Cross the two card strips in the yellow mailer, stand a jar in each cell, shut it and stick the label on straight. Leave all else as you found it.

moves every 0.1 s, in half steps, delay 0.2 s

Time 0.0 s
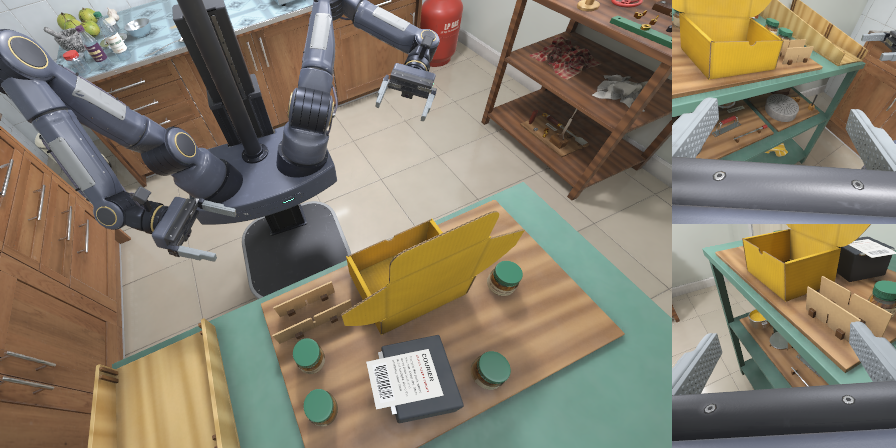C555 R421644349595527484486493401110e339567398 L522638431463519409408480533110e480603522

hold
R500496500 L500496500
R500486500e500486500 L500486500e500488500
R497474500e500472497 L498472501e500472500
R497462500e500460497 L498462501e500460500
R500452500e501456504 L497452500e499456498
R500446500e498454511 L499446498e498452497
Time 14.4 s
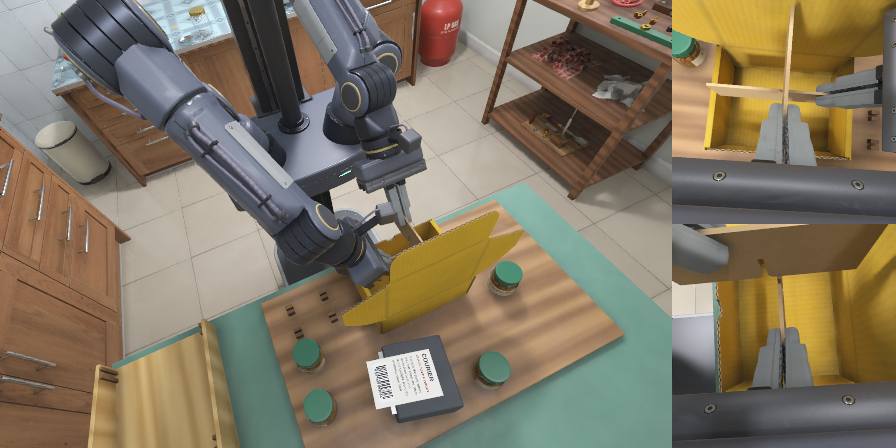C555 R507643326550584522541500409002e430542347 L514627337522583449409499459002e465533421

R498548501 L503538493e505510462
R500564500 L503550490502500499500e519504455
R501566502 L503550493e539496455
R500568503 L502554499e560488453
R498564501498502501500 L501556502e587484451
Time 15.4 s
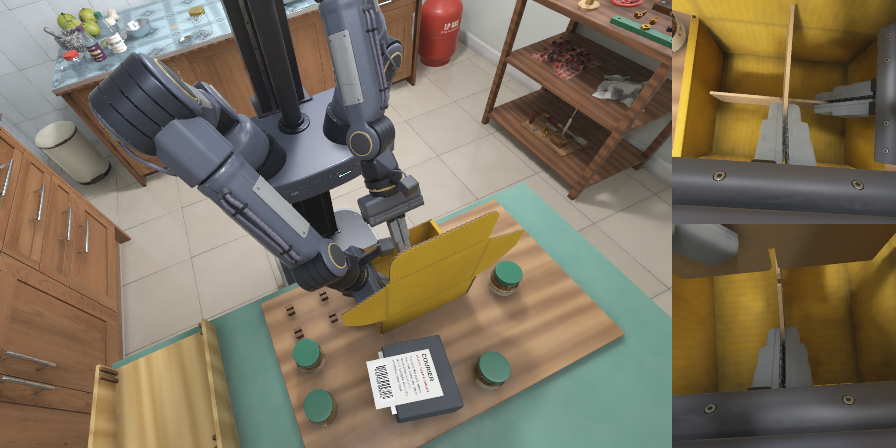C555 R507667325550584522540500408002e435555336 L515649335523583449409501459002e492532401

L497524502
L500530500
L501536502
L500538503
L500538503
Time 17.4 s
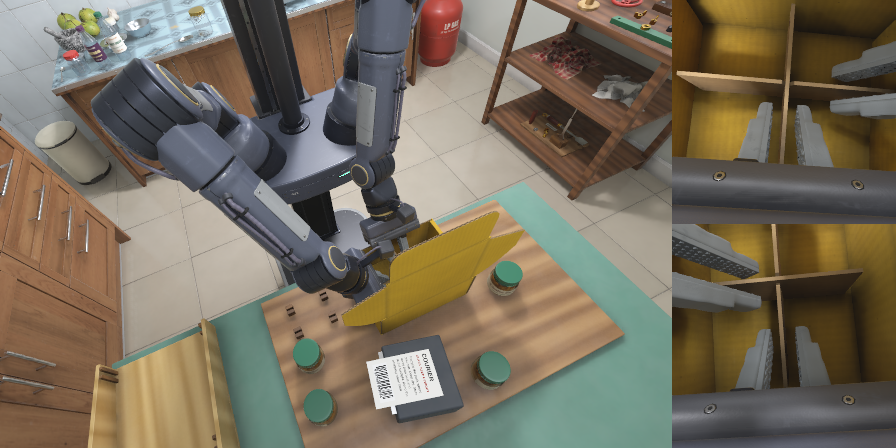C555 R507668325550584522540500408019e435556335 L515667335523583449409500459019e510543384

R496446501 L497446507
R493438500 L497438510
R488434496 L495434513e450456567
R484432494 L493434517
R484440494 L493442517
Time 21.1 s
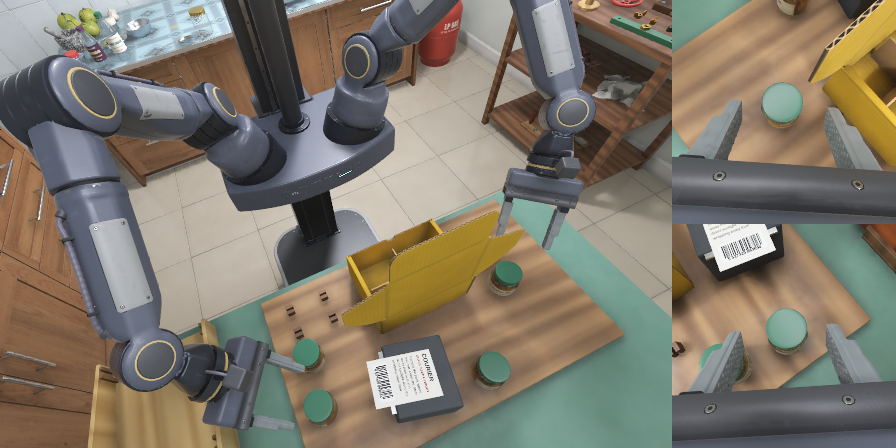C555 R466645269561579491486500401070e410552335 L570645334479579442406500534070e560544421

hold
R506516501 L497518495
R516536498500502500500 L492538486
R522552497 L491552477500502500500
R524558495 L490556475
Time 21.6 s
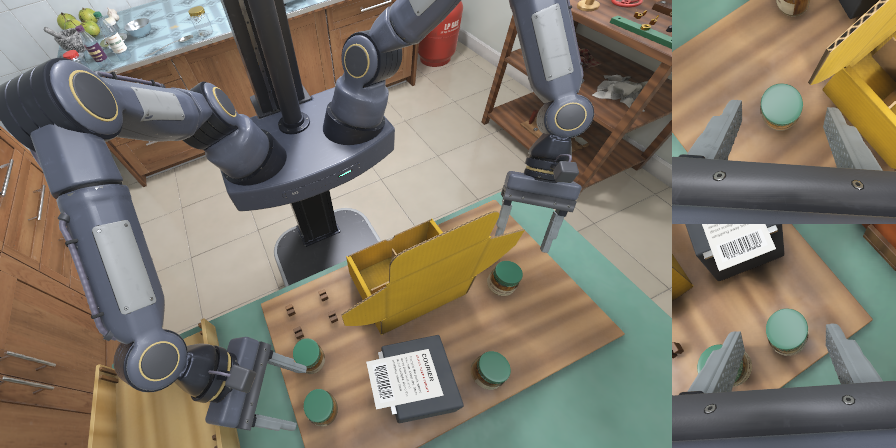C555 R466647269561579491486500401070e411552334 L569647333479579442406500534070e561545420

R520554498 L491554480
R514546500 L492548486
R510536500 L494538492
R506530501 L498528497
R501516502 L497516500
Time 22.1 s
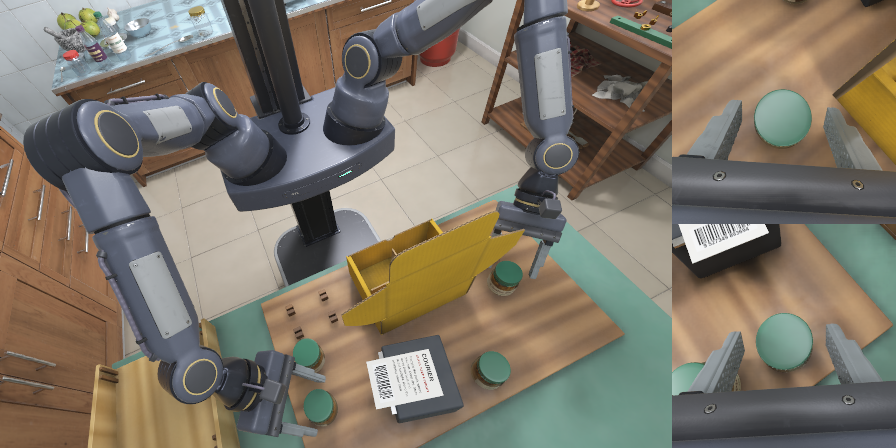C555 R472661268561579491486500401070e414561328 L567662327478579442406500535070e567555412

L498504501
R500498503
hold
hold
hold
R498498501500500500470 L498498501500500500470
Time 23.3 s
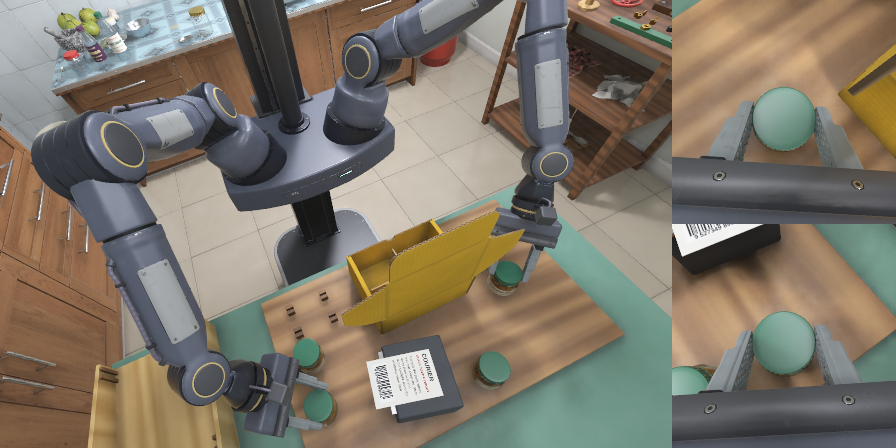C555 R473665268561579491486500401050e415564326 L567665326478579442406500535050e569559410

hold
R497486502 L499484506
R492464503 L502458510
R490438502 L506432523
R486420505 L512418538
R498416511500500500500 L505418548499498498500
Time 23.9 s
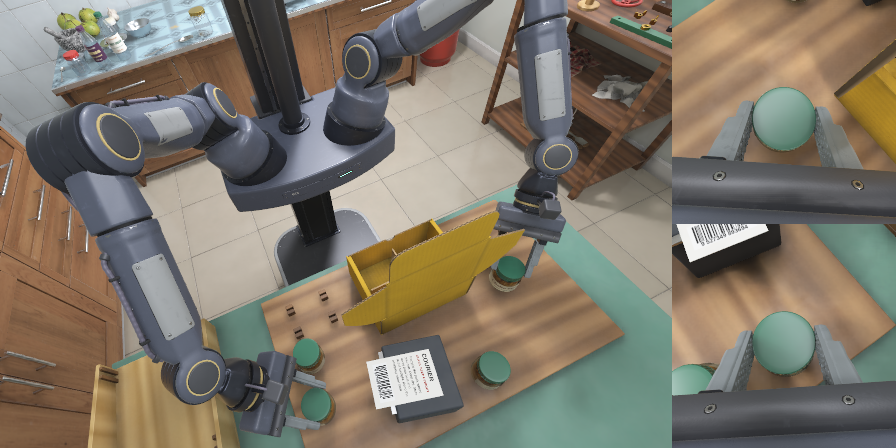C555 R472660268561579491485500401050e414562328 L567659328478579442406500535050e567556412

R515418521 L486422554500494500500
R530436540500502500500 L453438548500488500500
R538466561500506500500 L420462529500484500500
R527484579500510500500 L402480503500480500500
R502490589502512499500 L399488478500480500500
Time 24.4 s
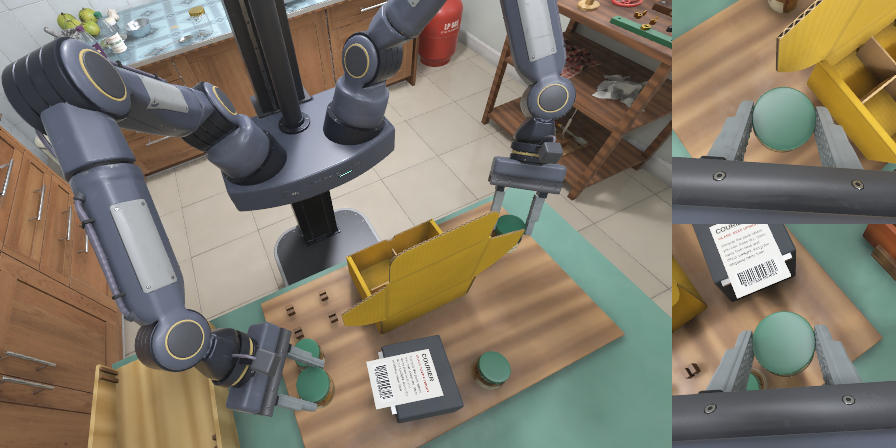C555 R475641275561579490484500401050e415549337 L562640340483579441404500528050e556539425

R480490590502514499500 L402492459500482500500
R469490588500514500500 L409494444500484500500
R470492580500514500500 L421494443500486500500
R475494564500512500500 L437494452500488500500
R483494542 L458494468
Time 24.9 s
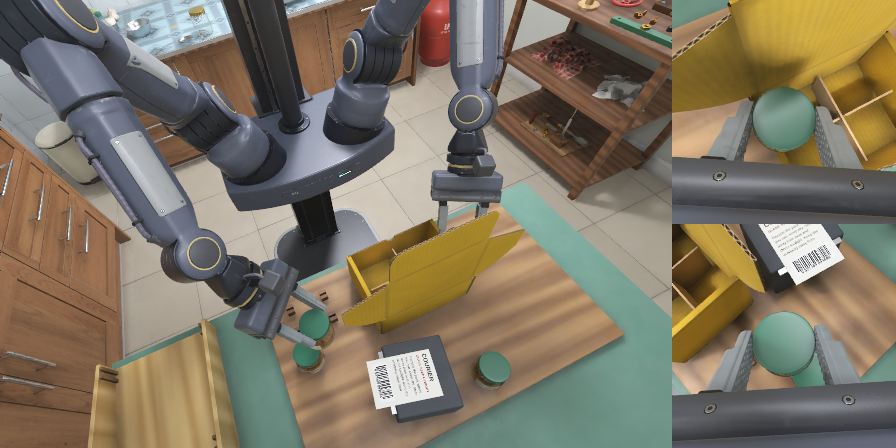C555 R473639298559579483472500404050e409537351 L537638330493579439401500512050e542533419

R494496519502502499500 L481496487498498501500
hold
R501498502500500500500
L500496503499500498500
hold
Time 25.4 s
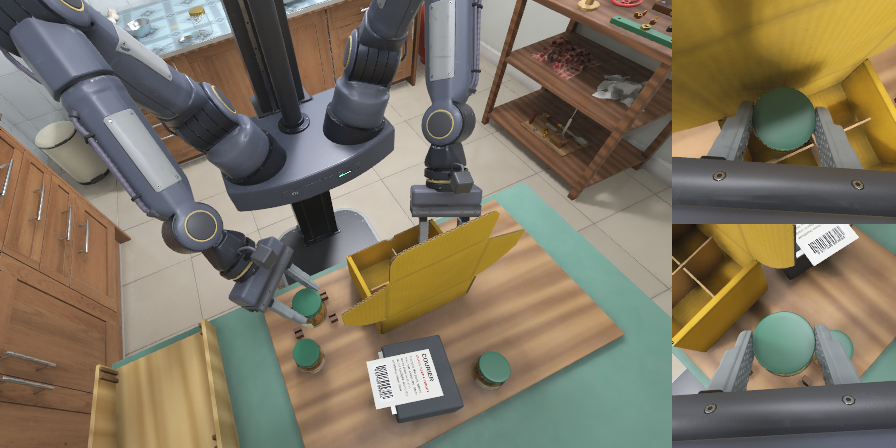C555 R471638305558579481467501405050e404533357 L530638324495579439400500507050e532531410

hold
L501524504
L501550504
L502566503
L502570503
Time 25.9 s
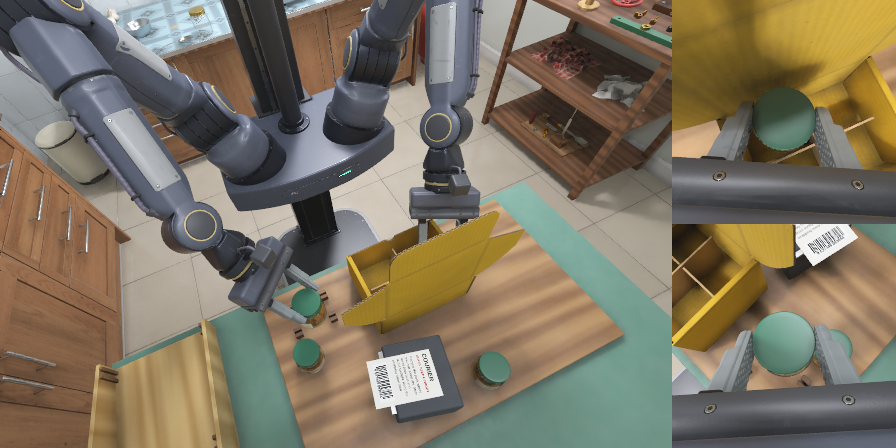C555 R470638305558579480468500405050e404533357 L530642324496579439400501507050e534532409

L501570504500502500500e558560461
L498564504e548558464
L497552502e535548470
L500536503e525536480
L500518503e512520489
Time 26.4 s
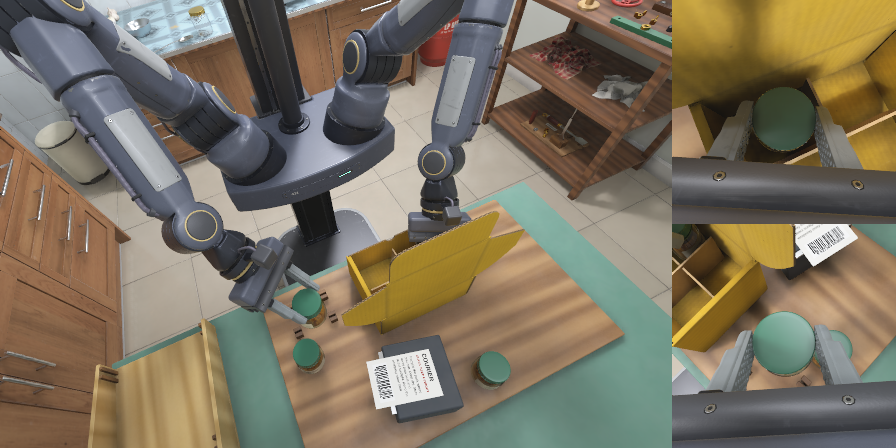C555 R470638304558579480468500405050e404533357 L530660324496579439400501508050e550547399

Le502506496
hold
hold
L500500503500500500510
L500500503500500500505
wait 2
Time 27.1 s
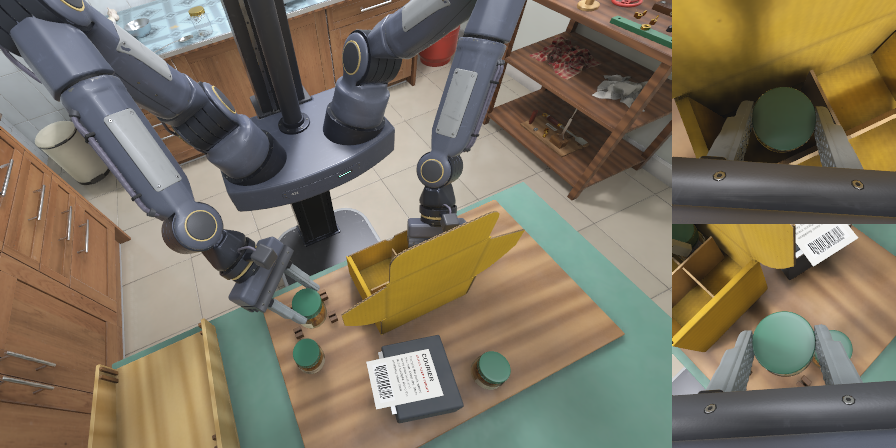C555 R470638305558579480468500405050e404533357 L530664324496579439400501508050e554552397

hold
hold
R512496506500504500500 L500484503
R535496512500508500500 L500458503
R560498519500514500500 L502434503
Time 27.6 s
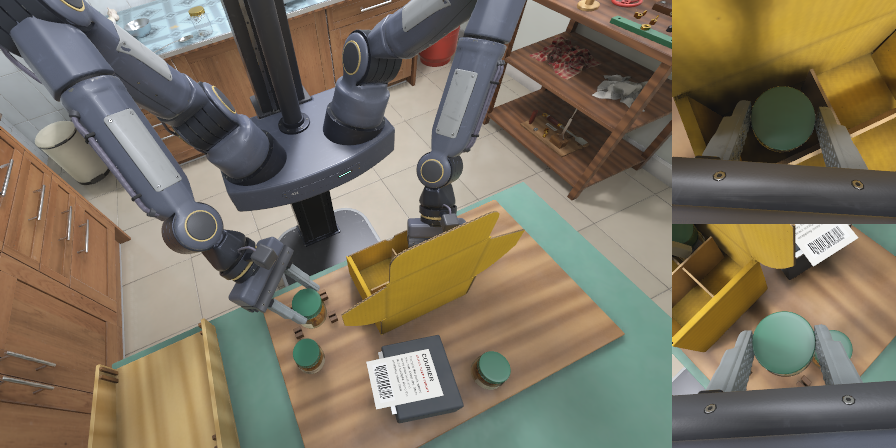C555 R471638304558579480467500406050e404533357 L530664324496579439400501508055e554552397

R581498524500520500500 L506416505500502500500
R591496529500522500500 L523422515501508502500
R594494529497522500500 L553444534501518502500
R596496528497522500500 L577464546502526499500
R594496526500522500500 L586476552503528498500
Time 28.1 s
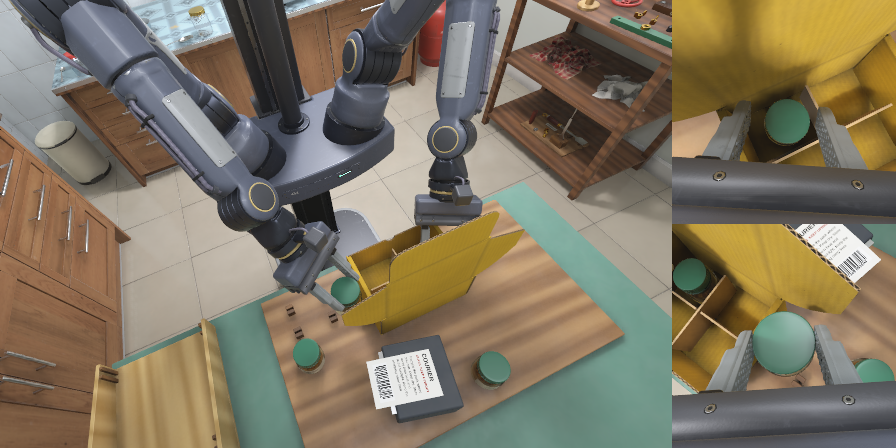C555 R490638310554579471453501412050e417532359 L533646327493579439401500512055e545538408

R583496524500520500500 L587482554504530499500e542510563
R567496522499514498500 L587484551503530500500e540514553
R542496514499510498500 L589484535502530499500
R516496506 L587486509503534498500
L577494477504534499500
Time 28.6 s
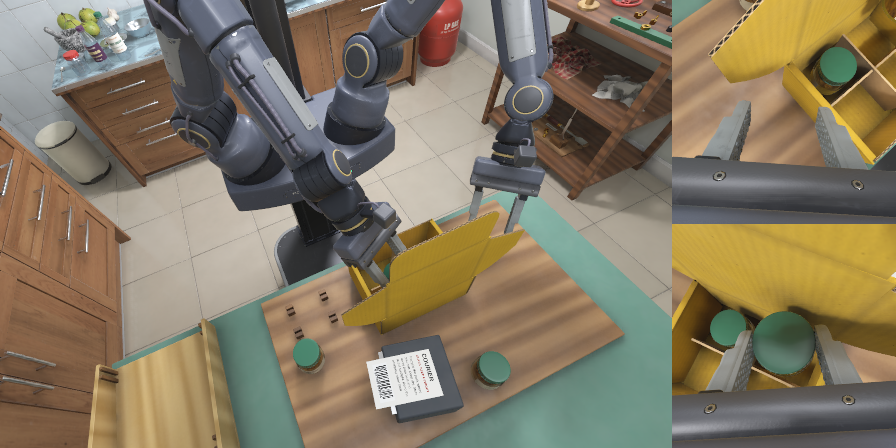C555 R512638316548579462438500421050e445532373 L557640340478581445408500538055e554538426

R496498501 L565500442504530499500
L543504418502524499500
L519506406500520497500
L496508405500514497500
L474508404500510497500
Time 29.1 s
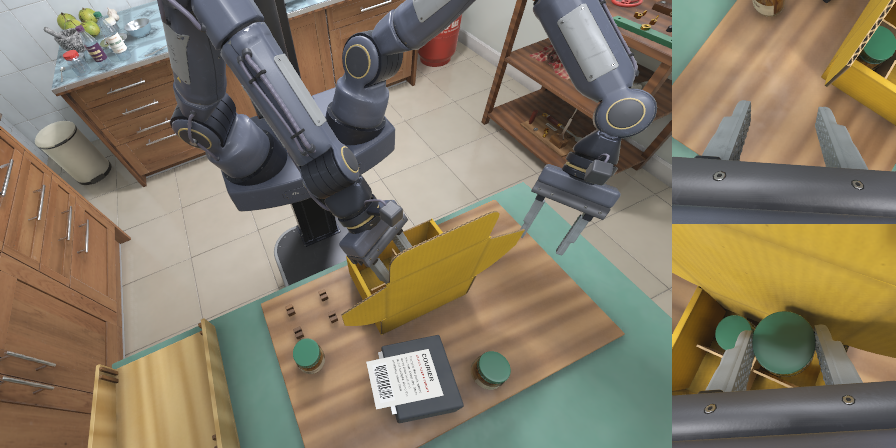C555 R513638316548579461437500422050e448533376 L575640328465582456421500562055e564550416

L454506407499506498500
L439506413
L435508418
L434508420
L439508431
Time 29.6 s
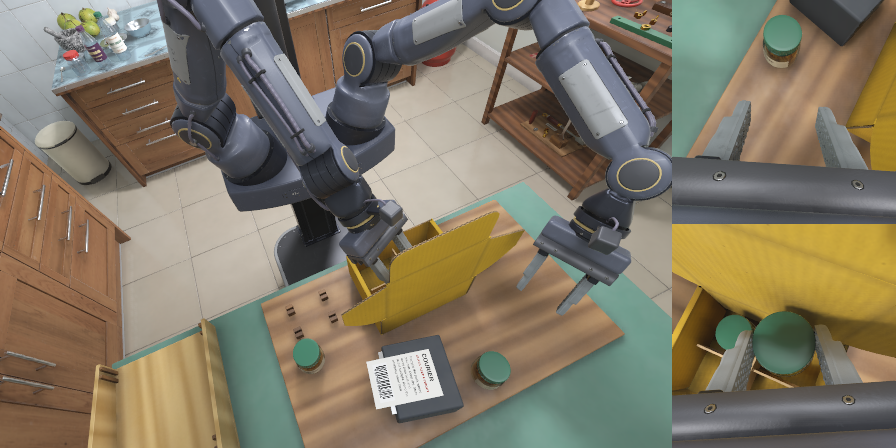C555 R513638316548579461437500422050e448533376 L566643303462583459426500568055e562562395

L449504445
L469502466
L485500486
hold
hold
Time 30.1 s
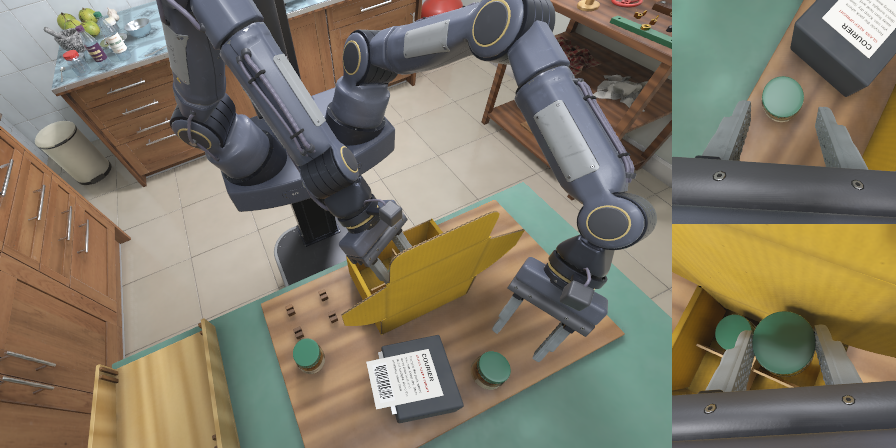C555 R513638316548579462437500422050e448532376 L554645288463583459426500567055e554568383

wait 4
R496496501
hold
hold
hold
R500524503500498500500 L492516496500500500515
R500550503 L485536489e505532482
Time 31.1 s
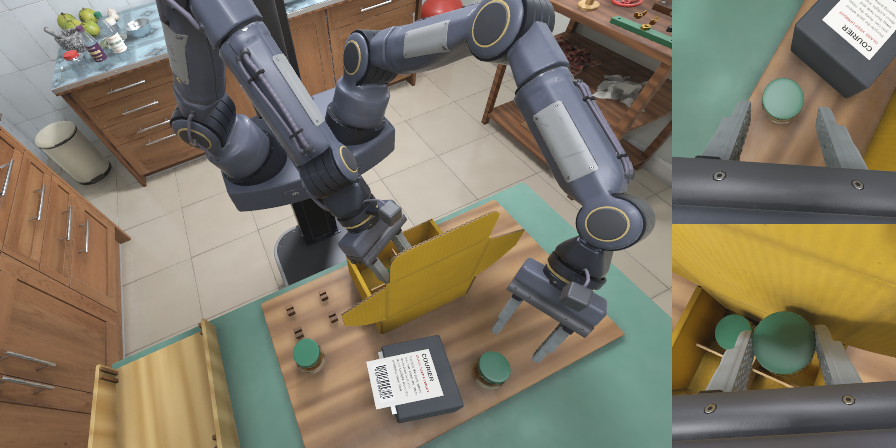C555 R513638316548579462437500422050e448532376 L553645288463583458426500567055e554568382

R496566501 L480552482
R497570502 L479554481
R497568502e492554413 L482552485500500500500
R498564504e499554430 L486546490
R500550503e503546449 L491536494
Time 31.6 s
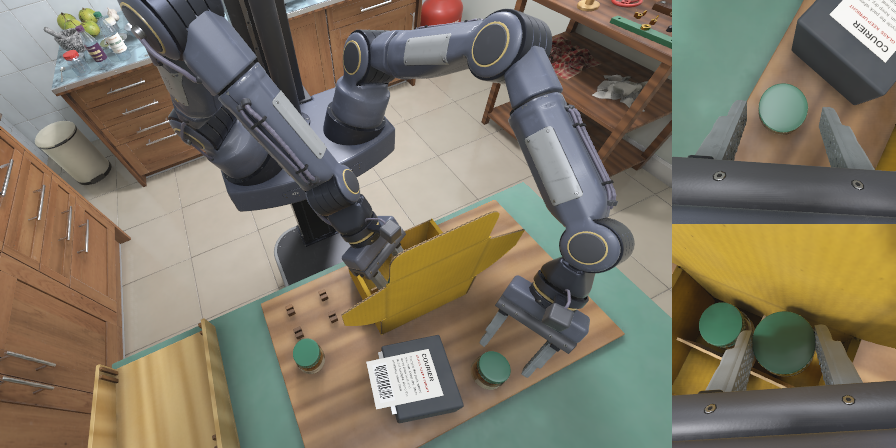C555 R513651316548579462438500422050e444540357 L550655284462583459426500567069e554575378

R498536504e505536465 L493530497
R498516504e502518482 L497514500
Re503508493
R498498501
hold
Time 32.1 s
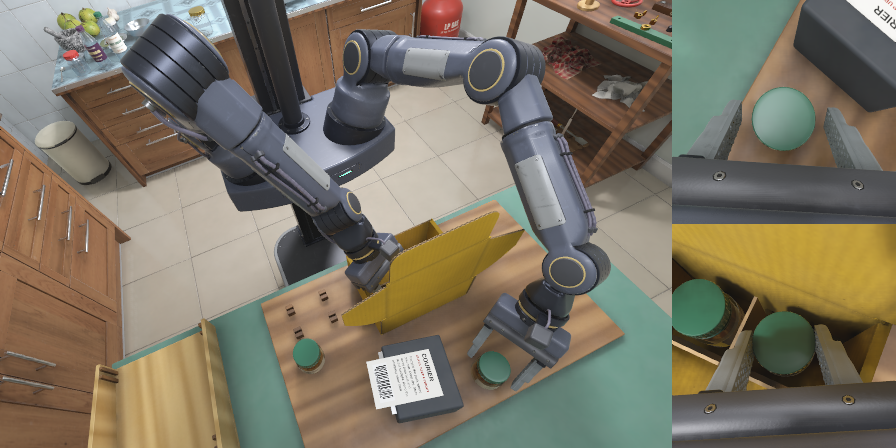C555 R513664316548579462438500422050e444550344 L548665282462583459426500567070e554582375

R498500501500500500510 L498498501500500500470
R498500501500500500505
hold
hold
hold
hold
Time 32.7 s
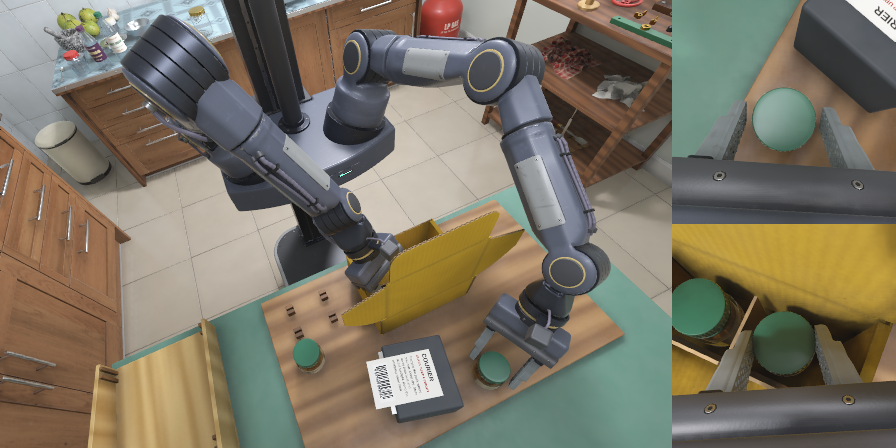C555 R513664316548579462438500422054e444550344 L548665282462583459426500567055e553582375

R498494501 L498494504
R498470501 L501472504
R498444501 L505444507
R490422500 L508420511
R478418496500502500500 L513410518
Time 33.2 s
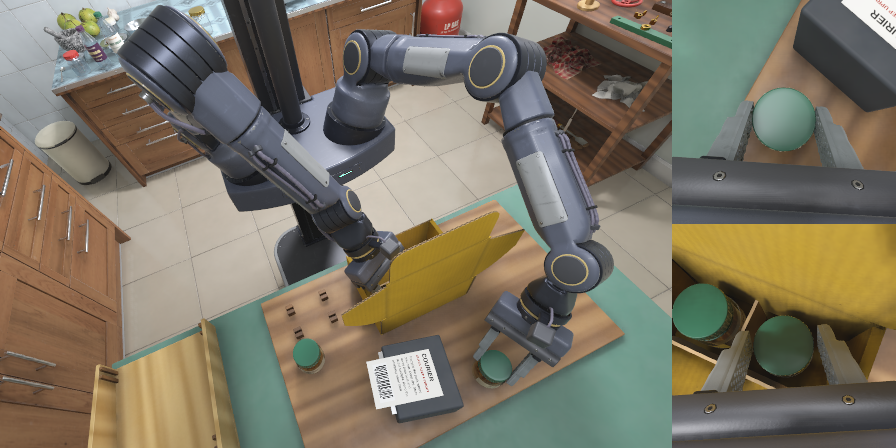C555 R513660316548579462438500422055e444548346 L549661282462583459426500567050e554580376

R447438481501508502500 L524416534
R416470468502514503500 L540434553
R399490461502516503500 L556464568
R395496459502516503500 L561484577
R395498459502516503500 L565494582
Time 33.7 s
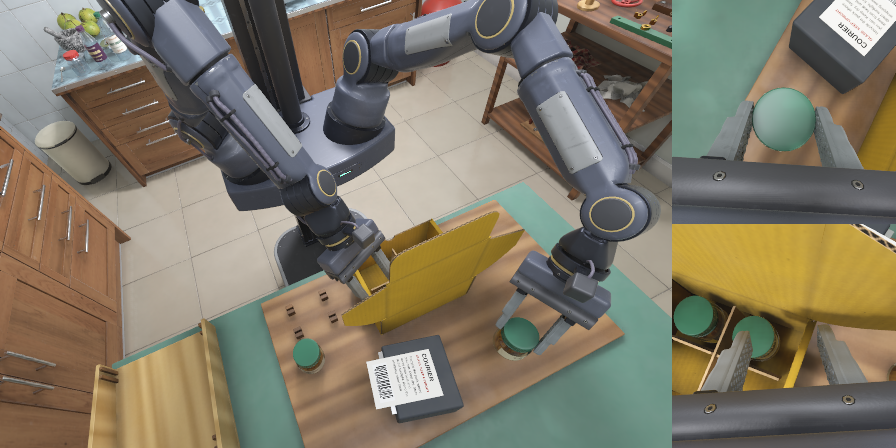C555 R500645311545580460433500426055e438535361 L556642291462583458426500567050e555566384

R396498461502516503500 L566494586
R396498461502516503500 L559494591500496500500
R400498463504516502500 L549494593500494500500
R416500471502512503500 L528492598500488500500
R436500479501508502500 L504492600501482502500
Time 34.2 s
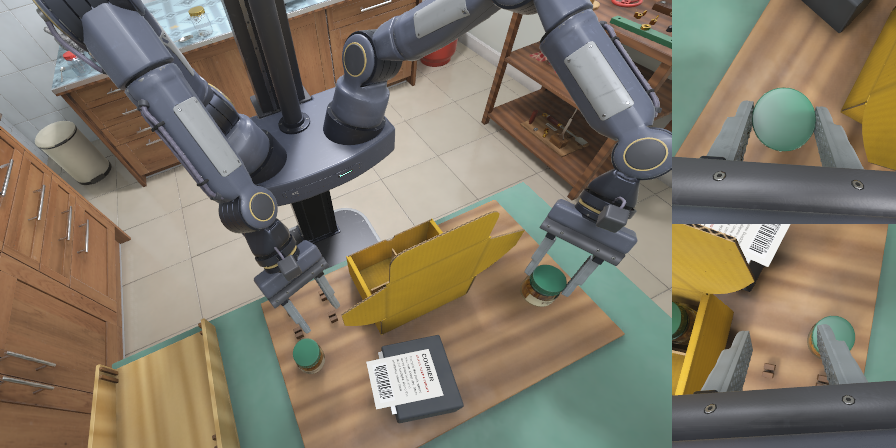C555 R472645300536582456422500437055e422532359 L573641314463583458425500566050e564558401

R465498488500506500500 L479490598503478500500e482444582
L459490590502474499500
L438490575500468500500
R498500501 L421492558500466500500
L408494533501466502500
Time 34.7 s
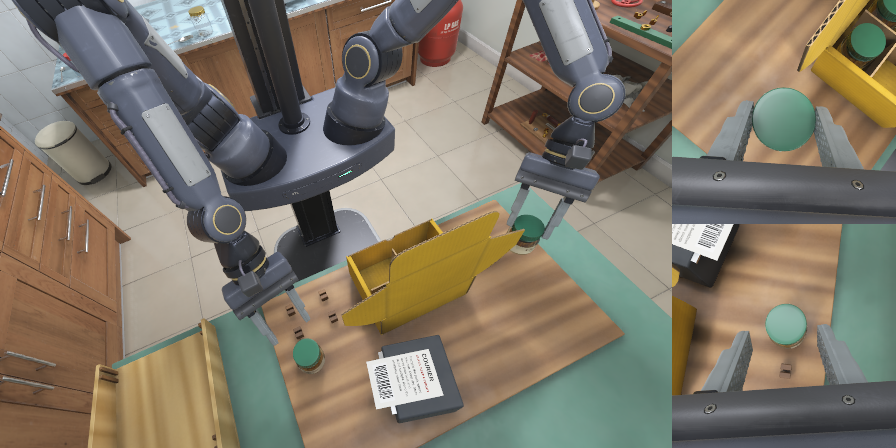C555 R461645296533583455419500441055e417532359 L569639339473583451413500549050e560544422

L404494514501464502500
L410494500500468500500
L412496493502472499500
L425498491502476499500
L438496492500480500500
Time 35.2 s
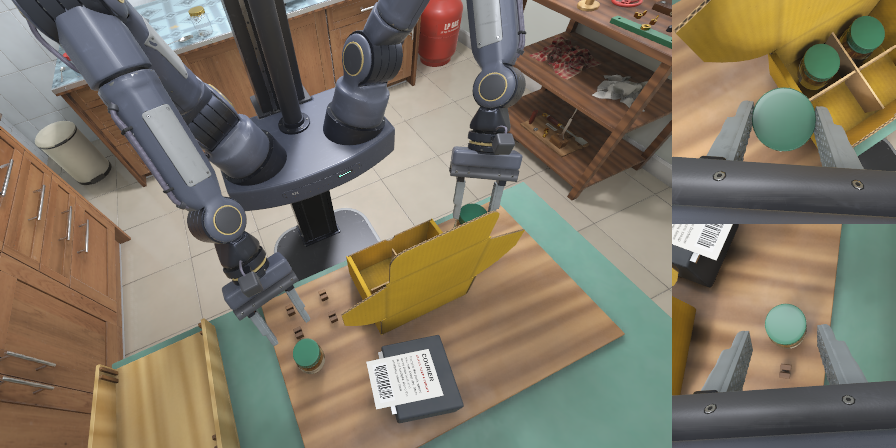C555 R461645296533583455419500441055e417532359 L544638344490583445402500517050e543531428

L447496494498482501500
L451496496500484500500
L448496495500484500500
L445496492500482500500
L457496494500486500500
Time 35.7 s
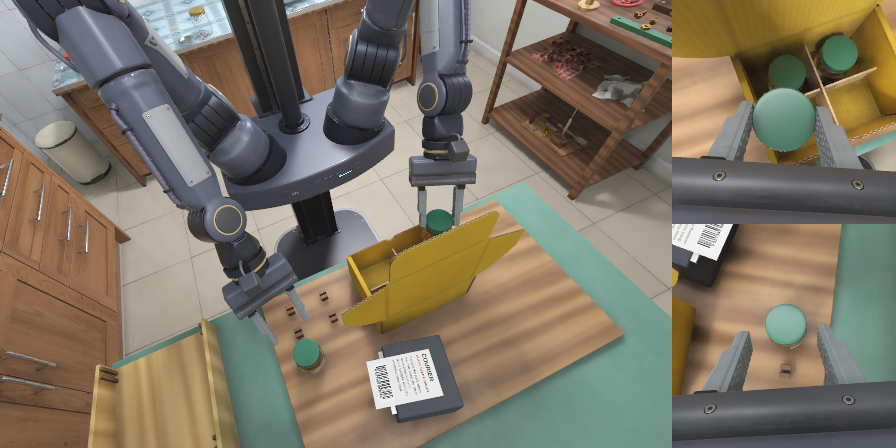C555 R461645296533583455419500441055e417532359 L530638342499583445400500501050e530527422

L477496499
R500498503 L495498503500498500500
L500498503
hold
hold
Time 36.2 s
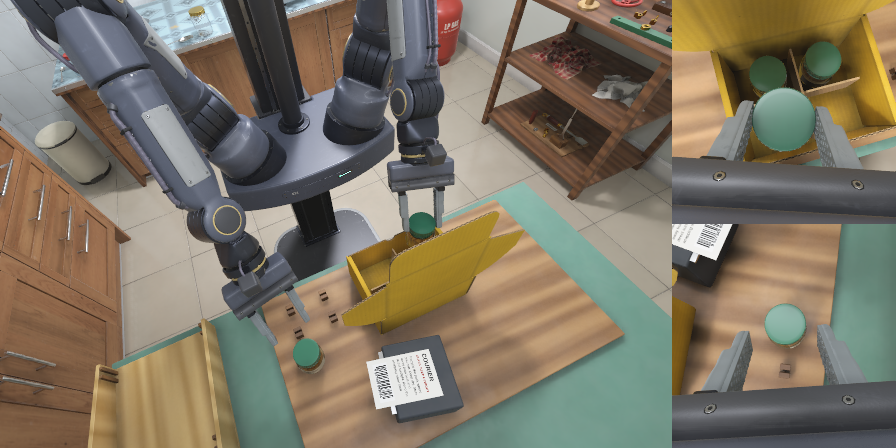C555 R461645296533583455419500441055e417532359 L524638341504583445400500493050e517525418

R504516495500500500515 L501522502
R511536488 L503548500
R513554481 L503566500498502501500
R515558480 L501570502
R514554485500500500500e496546442 L500572503
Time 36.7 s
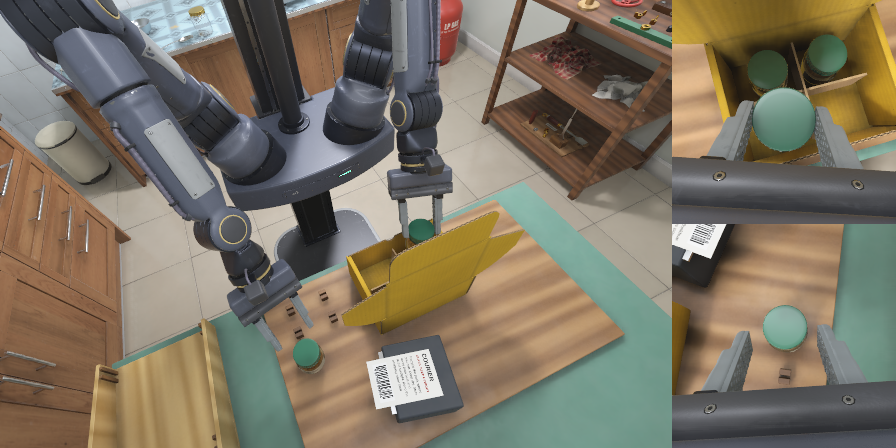C555 R463650294533583455419500441055e416535354 L524645340504583445400500493050e520527413

R510544490e502540454 L500566503500500500500e542548434
R505536494e496534463 L500552503e533542450
R500530497 L498536504e526532467
R500516500 L498518504e515518482
Le505506494
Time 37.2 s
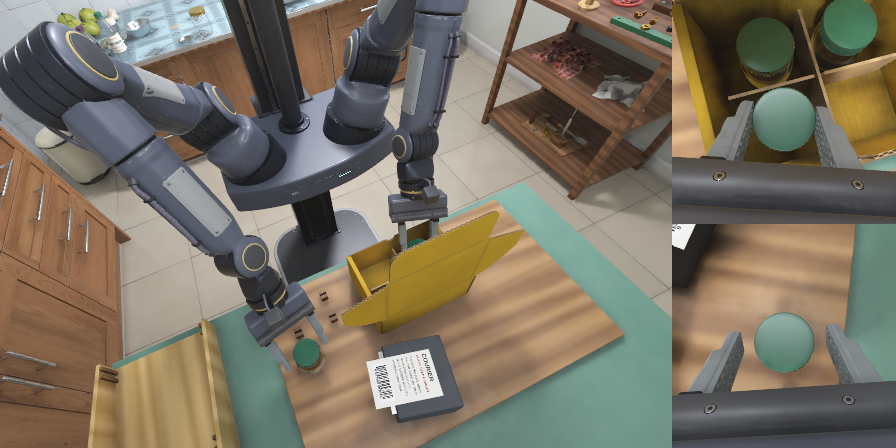C555 R465663290532583455419500442070e414546340 L524662340503583444400500494050e533539397

hold
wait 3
R501500502 L501496502
hold
hold
hold
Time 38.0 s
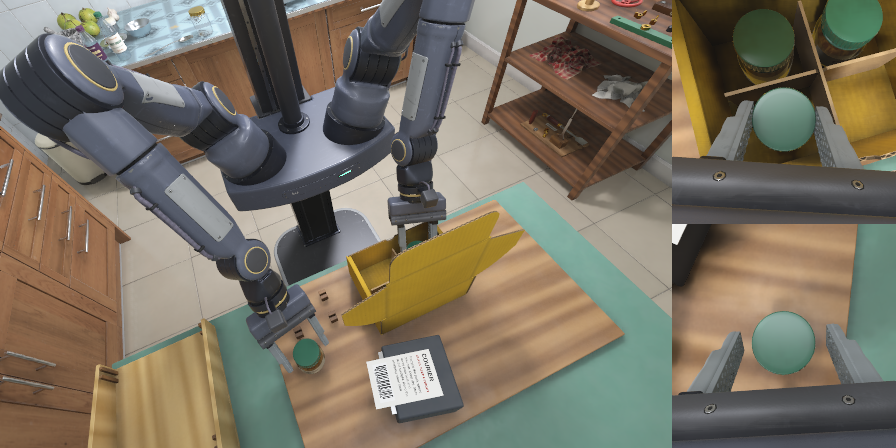C555 R465665290533583455419500441070e413548338 L524664340503583444400500494050e535541394

R500498503500500500470 L501498502500500500510
L501498502500500500505
L500498503
hold
hold
hold
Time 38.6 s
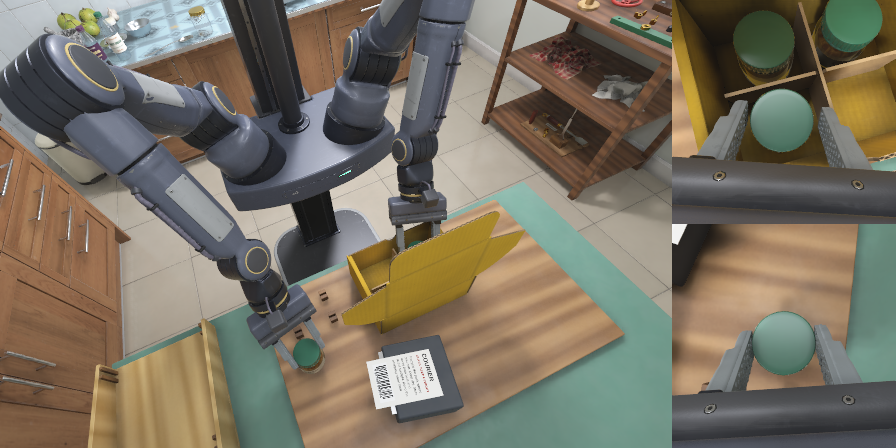C555 R466665290533583455419500441050e413548338 L524663340503583444400500494060e535541395

R498484504 L500484503
R496460508 L500456503
R494432512 L502428503500502500500
R493412515 L511408505500504500500
R506410515500498500500 L529410506500514500500
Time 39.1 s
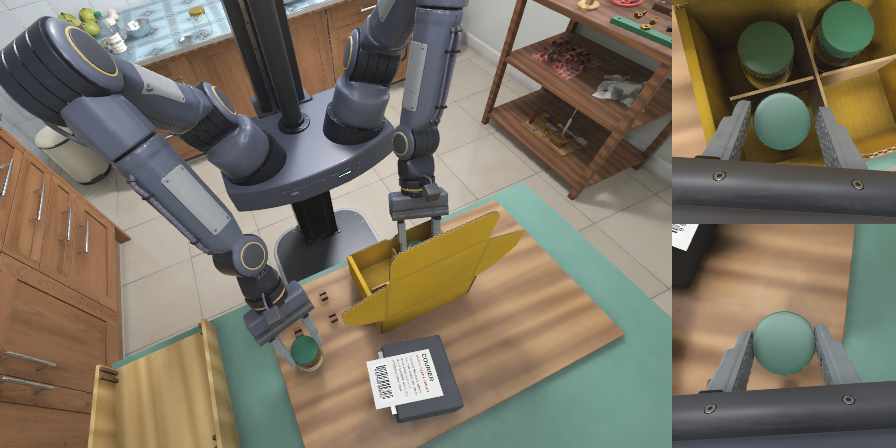C555 R465660290533583455419500441050e414545341 L524658341503583445400500494055e533537398

R527420518498494501500 L557428511500526500500
R551436527498494501500 L584440514502534499500
R569462549498494501500 L594444519502538499500e555506581
R576482569500492500500 L591442519502540499500e535508561
R571492577500492500500 L586442515500542500500
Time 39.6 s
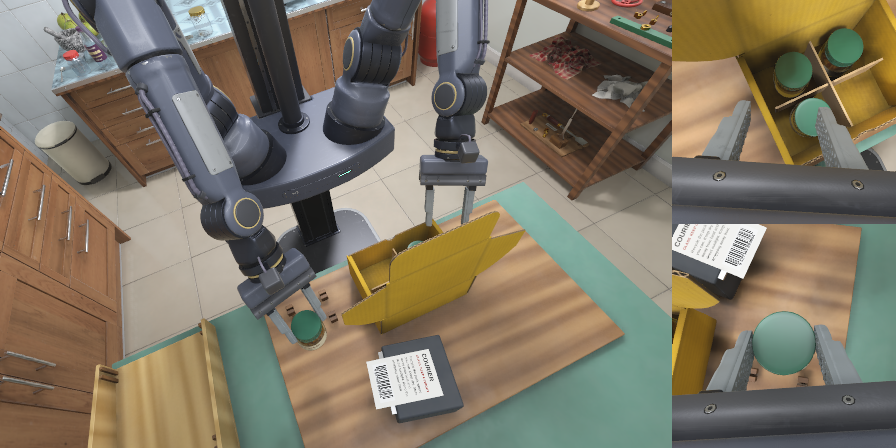C555 R472640296534583456421500439050e428530364 L538637343492584446401500514055e537529424

R571496580500492500500 L580442510498544501500
R569496581500494500500 L562440498495546506500
R568496582500494500500 L538438481489548512500
R566496580499494498500 L514438468484548516500
R557496570499494498500 L491442460483544517500
